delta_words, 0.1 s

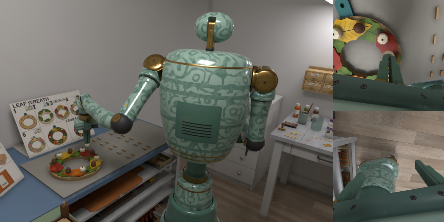R 467 741 1420, 0 100 0, 97 0 -26, 110. L -375 619 1222, 1 100 0, 88 -1 47, 4. Base. Camera 1530, 2 33 94, 100 -6 0

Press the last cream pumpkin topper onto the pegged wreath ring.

R right 0 L left 28 near 48 tipaway 0 close 3 B500500500
